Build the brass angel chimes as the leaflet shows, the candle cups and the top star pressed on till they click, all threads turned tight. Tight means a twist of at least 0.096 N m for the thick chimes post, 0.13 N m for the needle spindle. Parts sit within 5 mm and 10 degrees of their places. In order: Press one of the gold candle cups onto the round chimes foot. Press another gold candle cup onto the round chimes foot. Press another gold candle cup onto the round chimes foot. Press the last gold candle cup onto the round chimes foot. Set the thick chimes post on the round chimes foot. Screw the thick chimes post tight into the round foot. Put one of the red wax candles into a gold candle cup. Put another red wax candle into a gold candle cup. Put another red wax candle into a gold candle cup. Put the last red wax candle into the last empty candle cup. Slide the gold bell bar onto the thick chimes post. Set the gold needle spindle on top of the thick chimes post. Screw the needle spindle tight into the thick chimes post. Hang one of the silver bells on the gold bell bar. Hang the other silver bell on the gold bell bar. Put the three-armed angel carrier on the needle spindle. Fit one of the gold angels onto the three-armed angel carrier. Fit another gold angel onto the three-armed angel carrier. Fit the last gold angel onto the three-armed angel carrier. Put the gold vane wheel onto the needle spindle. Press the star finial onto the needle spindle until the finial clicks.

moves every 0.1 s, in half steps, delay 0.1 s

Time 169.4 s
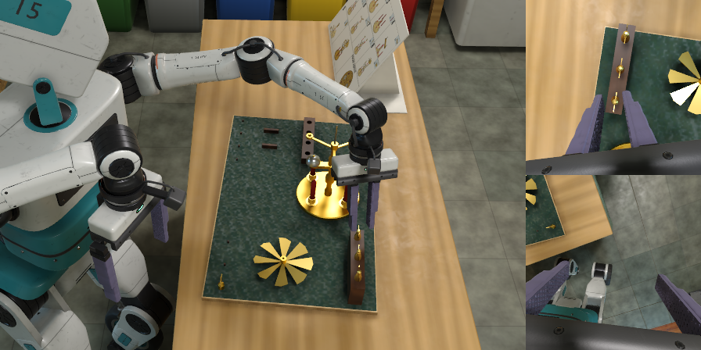C546 R455739424501600500452500412128e384688405 L562791489505597476402500480028e505732558

L499550504
L500538500
L500522500
hold
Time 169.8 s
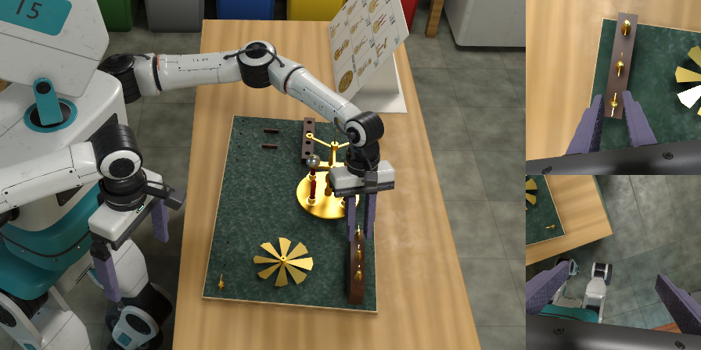C546 R455739424500600500452500412128e384688405 L562801490505597476402500480028e506736560

hold
L500500500500500500479
hold
hold
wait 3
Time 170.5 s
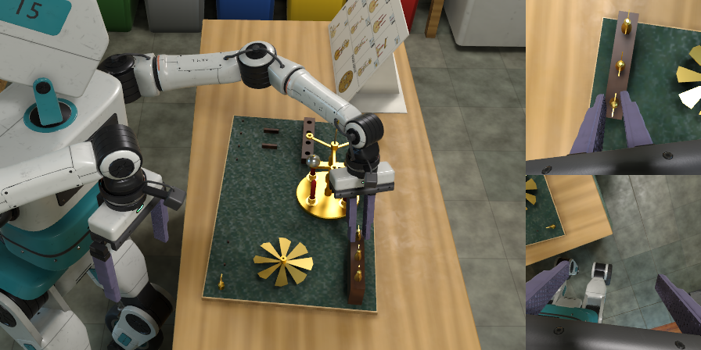C546 R455739424501600500452500412128e384688405 L562801490505597476402500480014e506736560

hold
hold
L500472500
L500442500
L500420500
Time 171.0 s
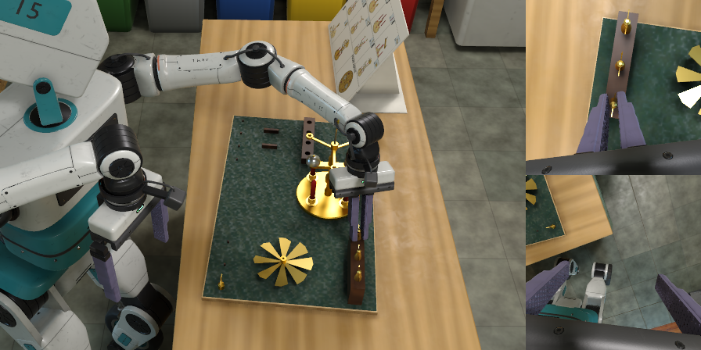C546 R455739424500600500452500412128e384688405 L562799490505597476402500480013e506736560

L499414502500498500500
L500408511501490503500
L500408528503476503500
L503414559507448505500
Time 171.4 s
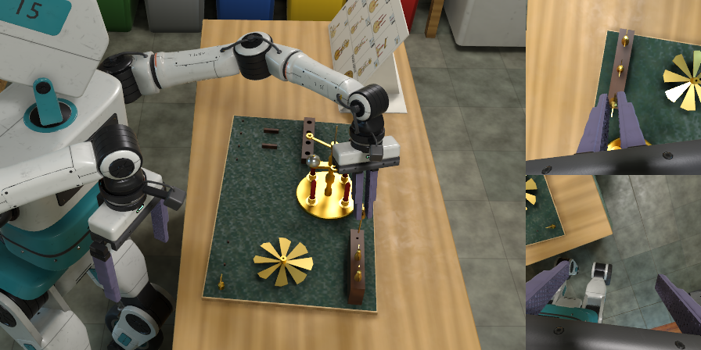C546 R455739424500600500452500412128e384688405 L562783490505597476402500478013e504728557

L505422589509424505500
L506432603507414505500e480454554
L506444603504412501500e479460556
L507460601504410500500
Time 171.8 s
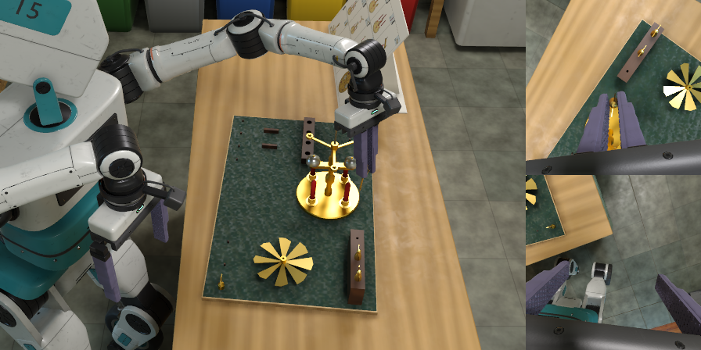C546 R455739424500600500452500412128e384688405 L563763508512598485426499433013e501718565

L507474601503410497500
L505486600502412494500
L505496596500416494500
L503500576498434493500
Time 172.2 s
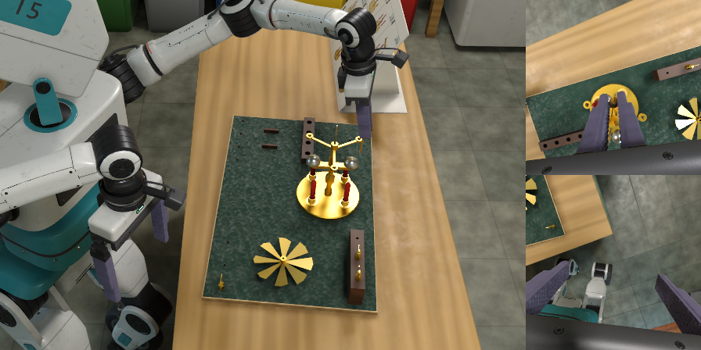C546 R455739424500600500452500412128e384688405 L565757530521598498484501401013e497714578

L504500553498454493500
L502500529501474496500
hold
hold
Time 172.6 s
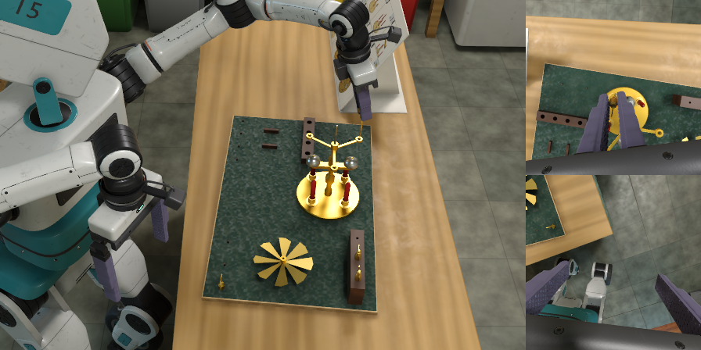C546 R455739424500600500452500412128e384688405 L566757542524597505521500402013e495714585

hold
hold
L500512500
L500522500
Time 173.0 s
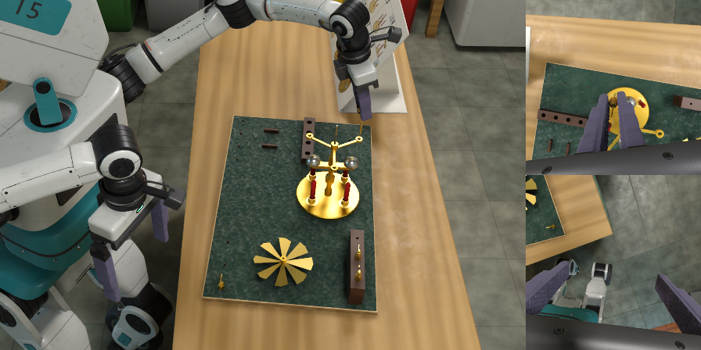C546 R455739424500600500452500412128e384688405 L566757542524597506522501402013e495714585

L500526500497502501500
L500526500
L500530500500500500500
L500534500
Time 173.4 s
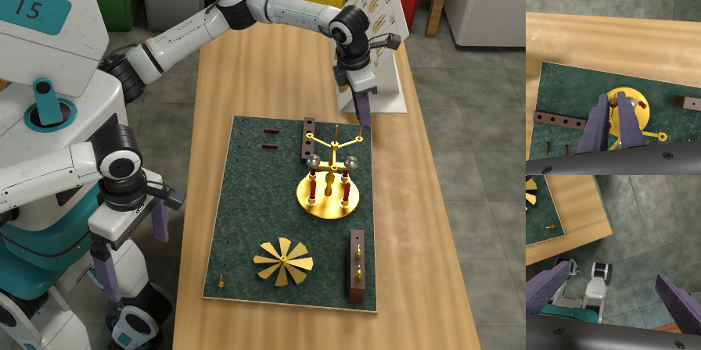C546 R455739424501600500452500412128e384688405 L566762542524597505521500402013e495716587

L500536500e498508510
L500536500
L500534500
L500532500
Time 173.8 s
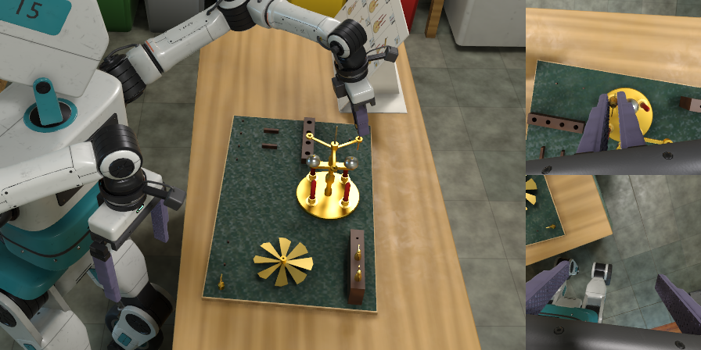C546 R455739424500600500452500412128e384688405 L566770542524597505521500402013e495718588

L500520500
hold
hold
L500500500
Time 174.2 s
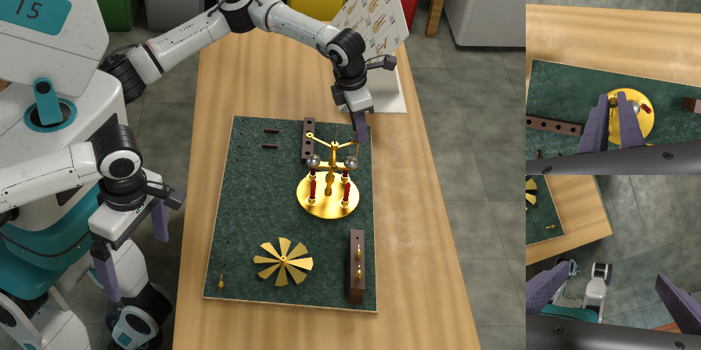C546 R455739424501600500452500412128e384688405 L566774542524597505521500402013e495720589

L501500498500500500513
hold
hold
hold
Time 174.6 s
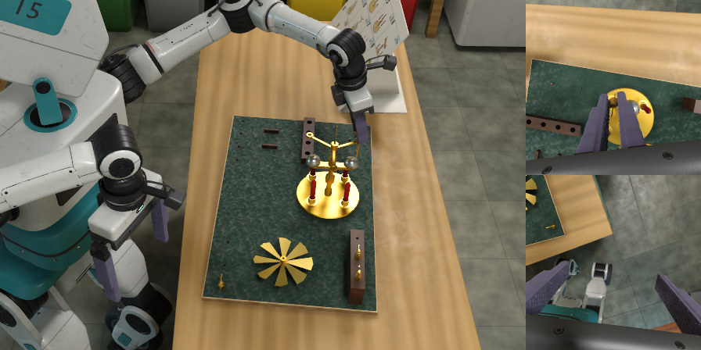C546 R455739424500600500452500412128e384688405 L566774542524597505521500402013e496720589

L500496500
L500472500
L500448494499506502500
L497454458499528504500
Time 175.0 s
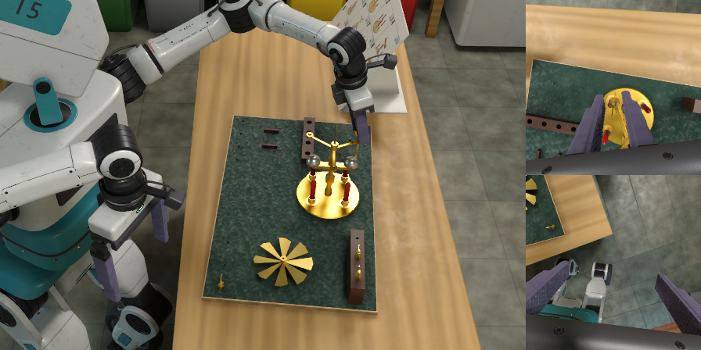C546 R455739424500600500452500412128e384688405 L566772542524597505521500402026e495719589

L494480419498554506503
L495512393498572506500
L494536380496582505500
L493546376496584500500
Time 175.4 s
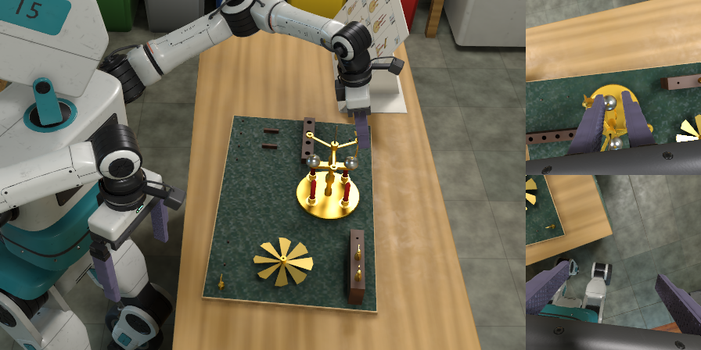C546 R455739424501600500452500412128e384688405 L565767527520598496486499401026e498718580

L493546376493586497500e521524444
L491546377491586495500e518524441
L493546378490584492500
L494546378489582489500
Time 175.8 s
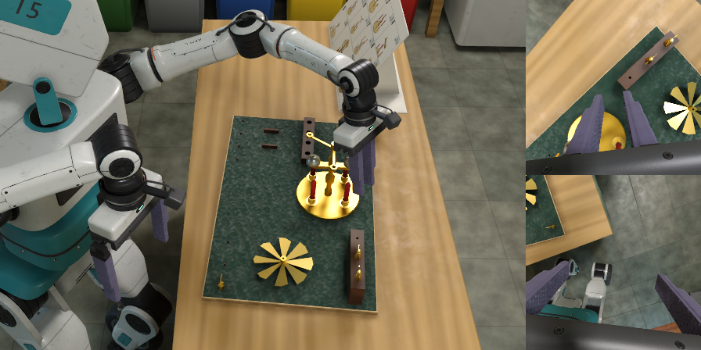C546 R455739424501600500452500412128e384688405 L563777500513597481429496429029e503723567

L493546388488576487500
L495548423490554488500
L498546461494528493500
L501528485497510497500
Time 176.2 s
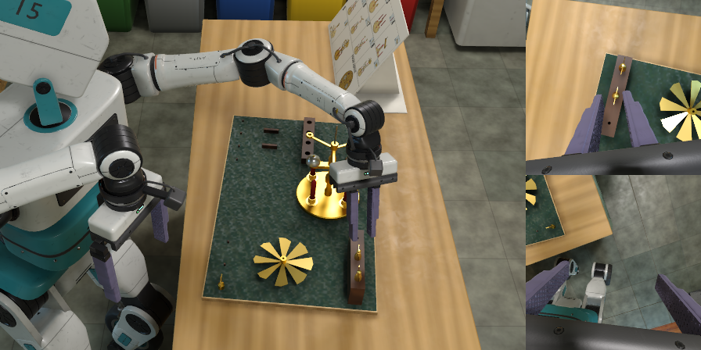C546 R455739424501600500452500412128e384688405 L561786478507595469404498472029e505731553

hold
hold
hold
hold
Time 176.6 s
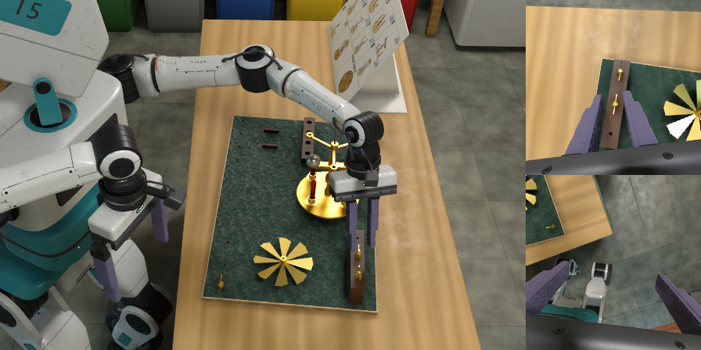C546 R455739424501600500452500412128e384688405 L561791475507594467402500480029e505733553

hold
L499524502
L497546501
L499550502
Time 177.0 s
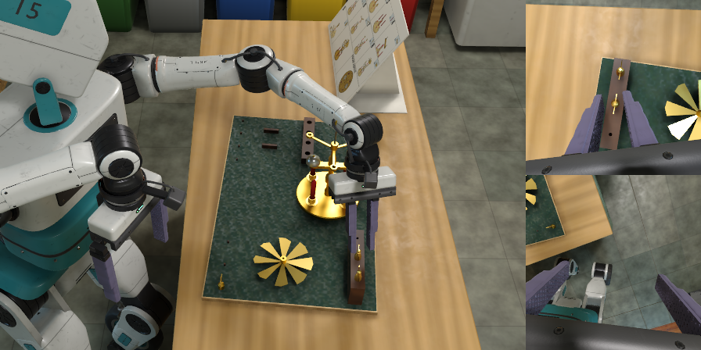C546 R455739424501600500452500412128e384688405 L561794476507594467402500480029e505734553

L500538500
L500522500
hold
hold
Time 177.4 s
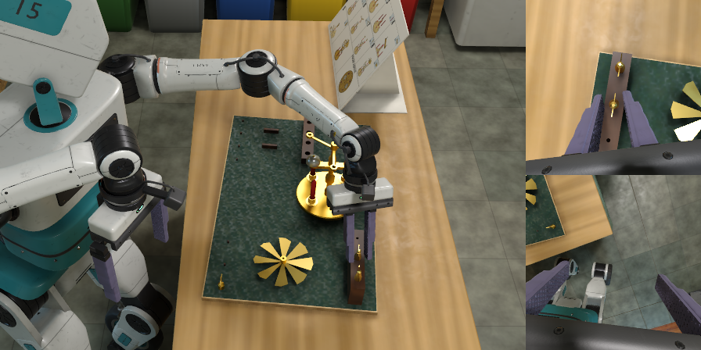C546 R455739424501600500452500412128e384688405 L561801476507594467402500480029e506738554

L499498502500500500479
hold
L500500500
hold
hold
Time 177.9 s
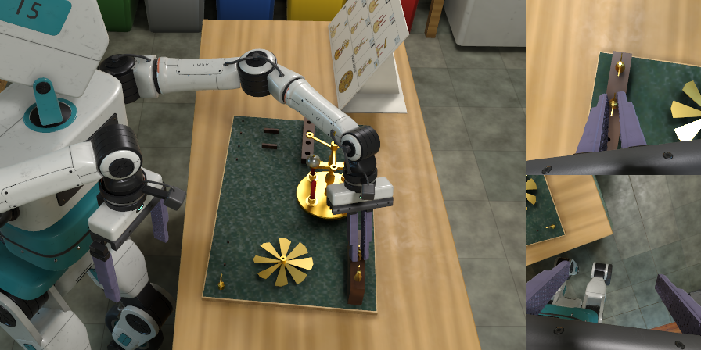C546 R455739424501600500452500412128e384688405 L561801476507594467402500480014e506738554

hold
L500500500500500500495
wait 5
L500472500
L500442500
L498420499
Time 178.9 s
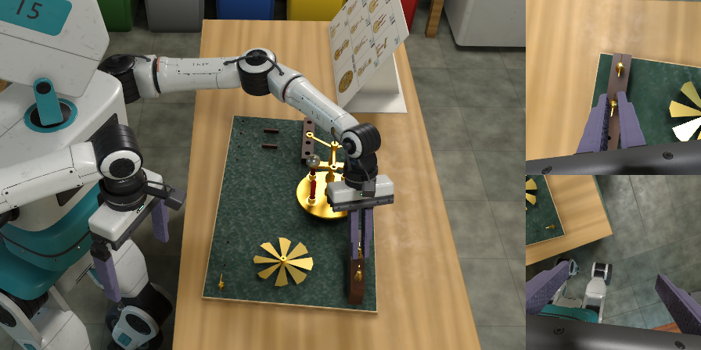C546 R455739424500600500452500412128e384688405 L561797476507594466402500480014e506737554

L499414502500498500500
L498410510502490501500
L493408523505474504500
L486414548508448507500
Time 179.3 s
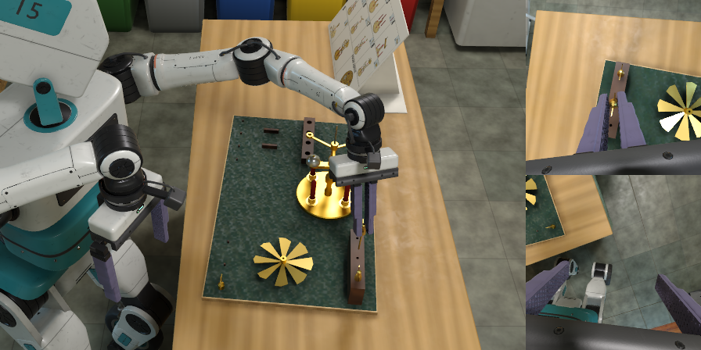C546 R455739424500600500452500412128e384688405 L560778477509594468403500474014e504729553

L481422572510426508500e481436546
L479432584509414505500
L479442584507410503500
L479460584504410500500
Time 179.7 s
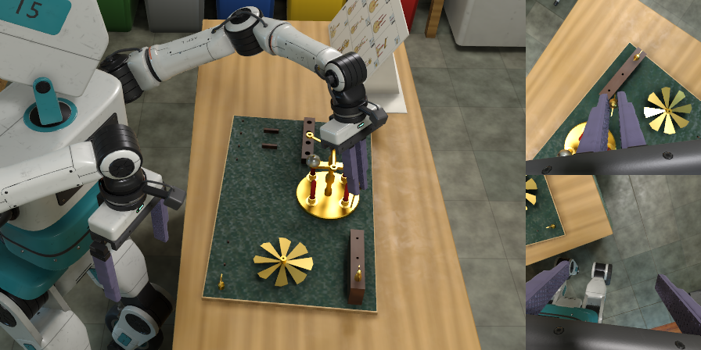C546 R455739424500600500452500412128e384688405 L556761493519596481432499426014e500716562

L478474581503412497500
L478488581502412494500
L479496578501416492500
L483498562499432491500
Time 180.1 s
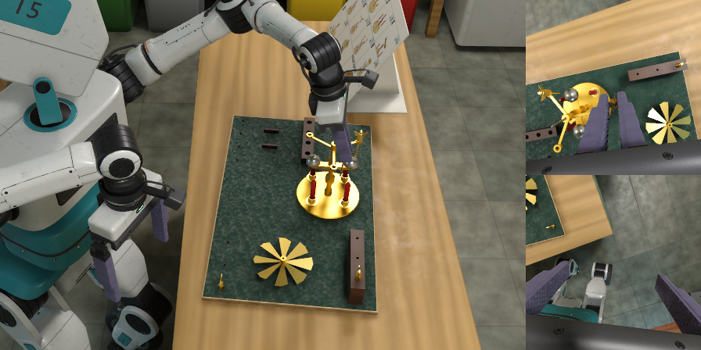C546 R455739424500600500452500412128e384688405 L552757511530595499492502400014e496709573

L488498544496452492500
L493500523500476496500
L500500506501492498500
hold
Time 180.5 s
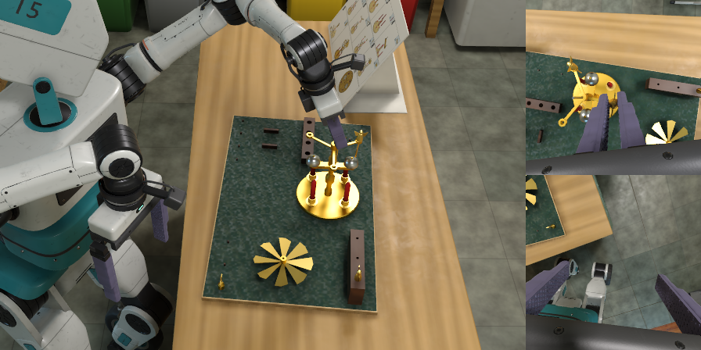C546 R455739424500600500452500412128e384688405 L550756519534594507521500402014e493708579

hold
L497512501499500502500e497498503
L494522500499498502500
L496524499
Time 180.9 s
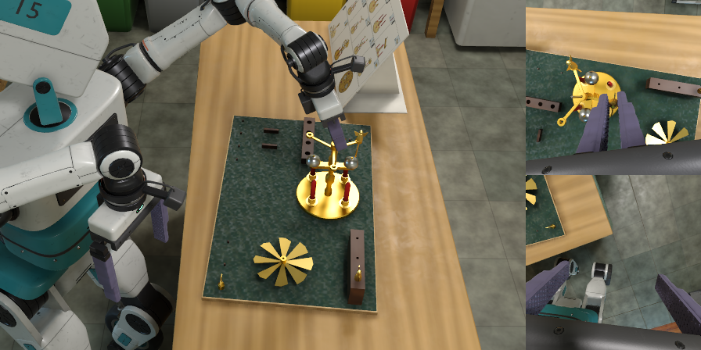C546 R455739424500600500452500412128e384688405 L550758519533594508522500402014e493708579

L498526499
L500530500
L500534500
L500536500
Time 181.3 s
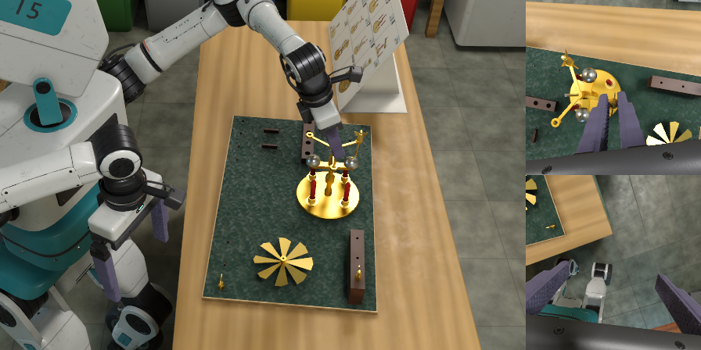C546 R455739424501600500452500412128e384688405 L549764519533594508522500403014e494709580

L500536500
L502534501
L500532500
L500520500
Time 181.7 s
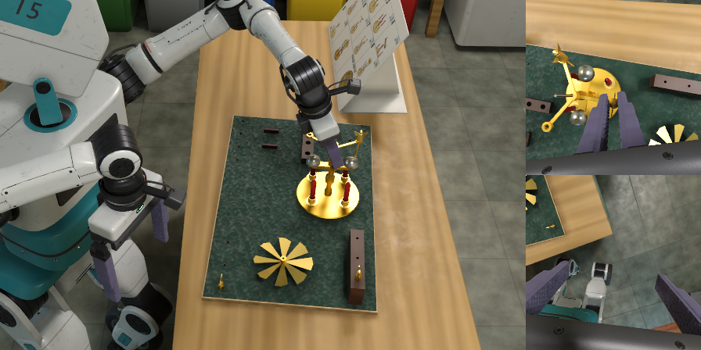C546 R455739424501600500452500412128e384688405 L549772519533594508522500403014e495712581

L500506500
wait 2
L500500500
L501500498500500500513
hold
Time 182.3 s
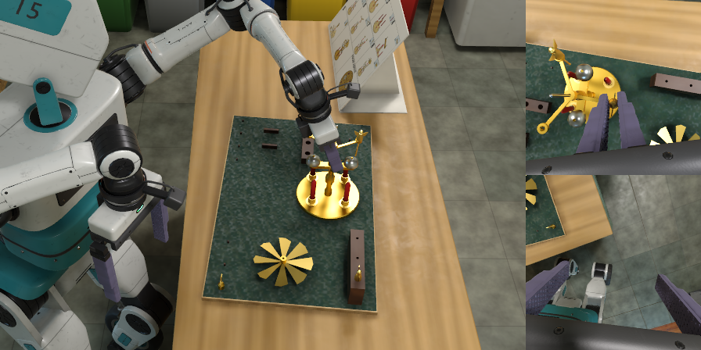C546 R455739424500600500452500412128e384688405 L549773519533594508522500403014e495713581

hold
hold
hold
hold
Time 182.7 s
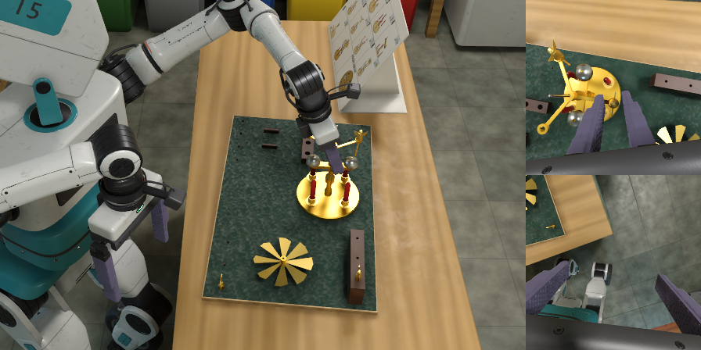C546 R455739424500600500452500412128e384688405 L549773518533594508522500403027e496713581

L500496500
L500476500
L501454496499504502500
L508446469498526506500
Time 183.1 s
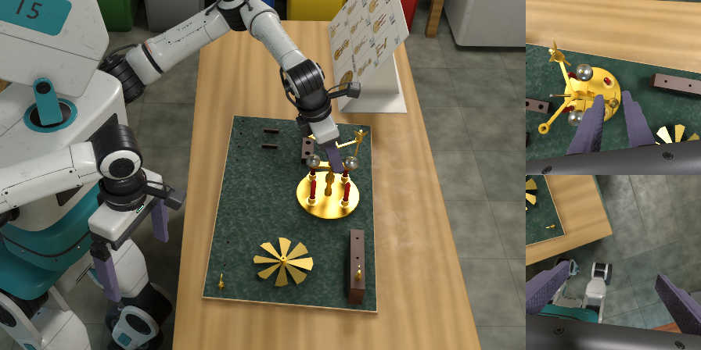C546 R455739424500600500452500412128e384688405 L549771518533594508522500403027e495713581

L511458436499552508500
L518488406499574508500
L523516389496588505500e521518444
L523538387494592500500
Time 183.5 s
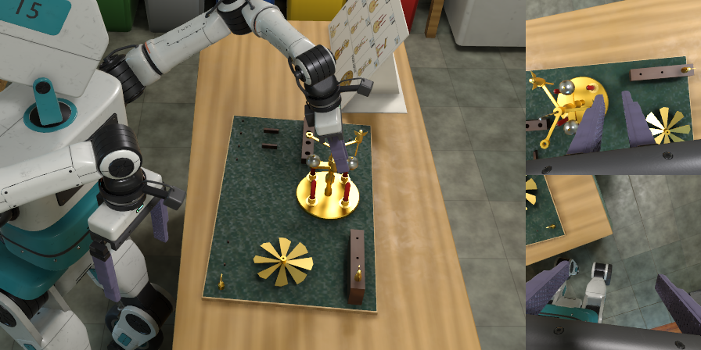C546 R455739424501600500452500412128e384688405 L552763506528596496488500401027e497712573

L522550391493590497500
L520564396491586495500
L520572403490580492500
L517574410487574489500
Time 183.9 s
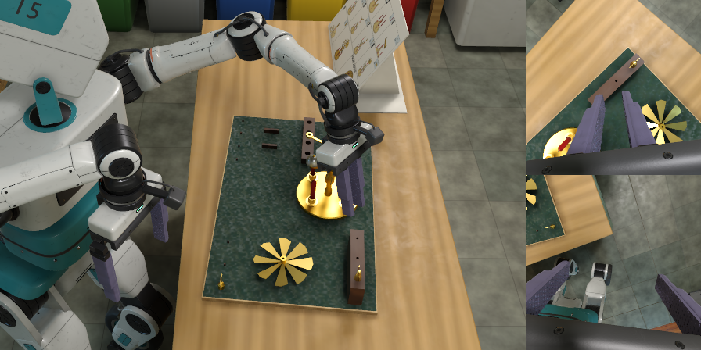C546 R455739424501600500452500412128e384688405 L556774482519595476429496430027e502721560

L516572416486566486500
L514558435488552487500
L509540454491536490500
L504520478496518494500
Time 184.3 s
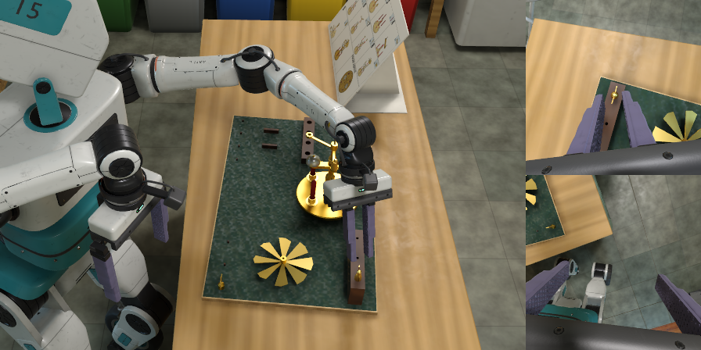C546 R455739424501600500452500412128e384688405 L559788465510591460404498472027e505733549

hold
L502500501
hold
L502504501
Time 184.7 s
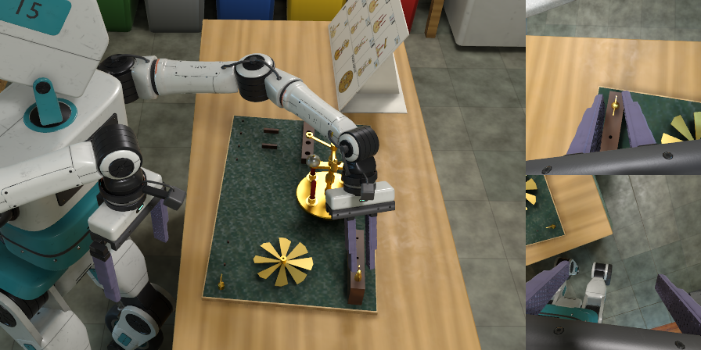C546 R455739424501600500452500412128e384688405 L559791462509590458402500480027e505735547

L500522500
L499542502
L499548502
L500538500
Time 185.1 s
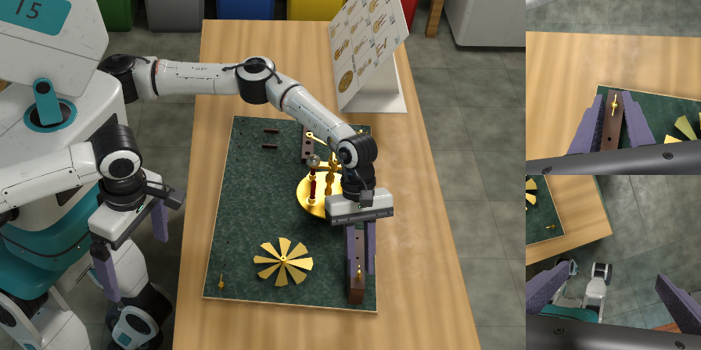C546 R455739424500600500452500412128e384688405 L559797462509590458402500480027e505738548

L500520500
L500506500
hold
L500500500500500500481
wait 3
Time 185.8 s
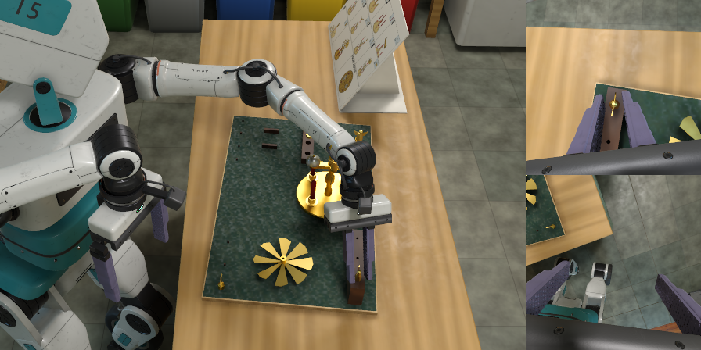C546 R455739424500600500452500412128e384688405 L559801462509590458402500480027e506740548

hold
hold
hold
hold
L500474500
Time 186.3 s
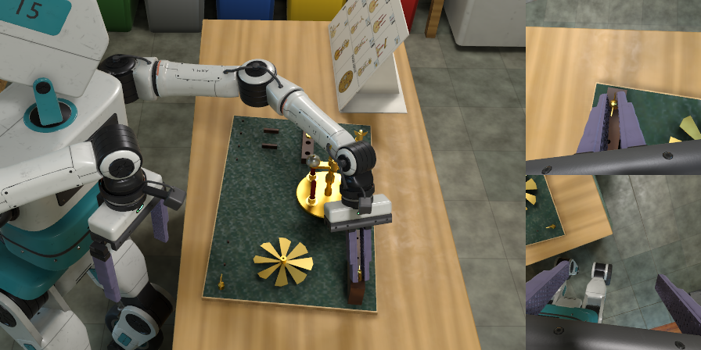C546 R455739424500600500452500412128e384688405 L559801462509590458402500480013e506740548

L500444500
L500422500
L498416499
L496412505500498500500
